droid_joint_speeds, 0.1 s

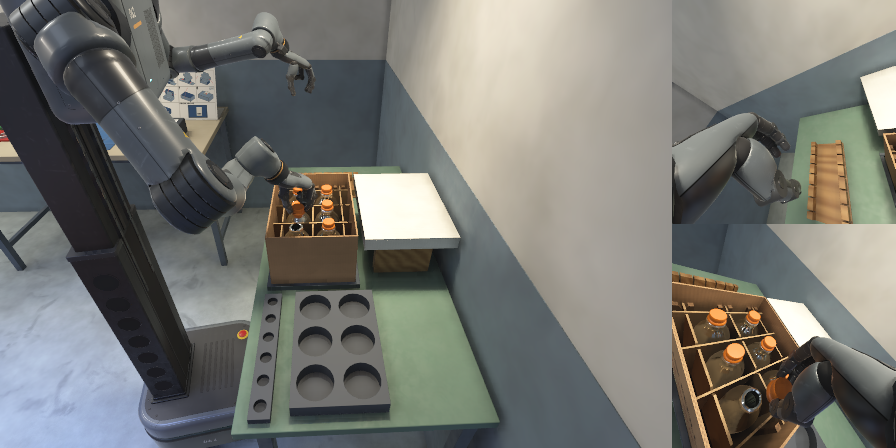R joints 33 45 -89 114 -5 -59 83, 404 -21 258, 0 0 -100, 93 36 0, 28, tips 16 23 123, 25 67 125, 6 68 125, -14 42 56. L joints -11 50 0 129 23 -80 50, 478 400 453, 1 0 -100, -90 -43 -1, 44, tips 17 -16 124, 26 -77 124, 6 -77 125, -13 -40 66. Torso joints 914. Base. Camera 333 -850 832, 17 77 -61, 98 -21 1

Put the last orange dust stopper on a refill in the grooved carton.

[-0.16, -0.18, -0.04, -0.27, -0.36, 0.09, 0.13, 0.86, 0.000, 0.000, 0.000, 0.000, 0.000, 0.000, 0.000, 0.000, 0.000, 0.000, 0.000, 0.000, -0.01, 0.00, 0.00, 0.01, -0.01, 0.00, 0.00, 0.53, 0.000, 0.000, 0.000, 0.000, 0.000, 0.000, 0.000, 0.000, 0.000, 0.000, 0.000, 0.000, 0.000, 0.000, 0.000, 0.00]
